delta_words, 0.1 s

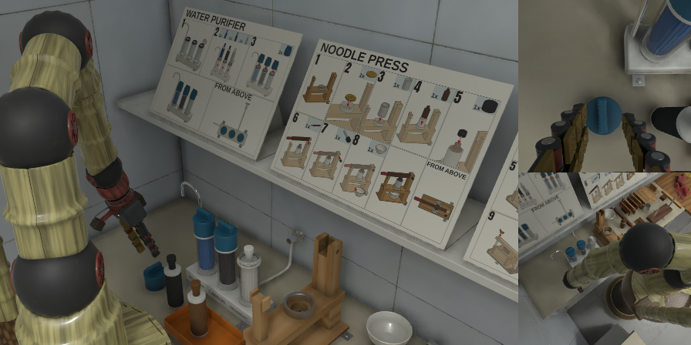R -299 856 1155, 23 95 22, 72 -1 -69, 38. Camera 992, 0 48 88, 100 1 0

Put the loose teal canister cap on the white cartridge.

R left 7 down 15 near 1 tipleft 1
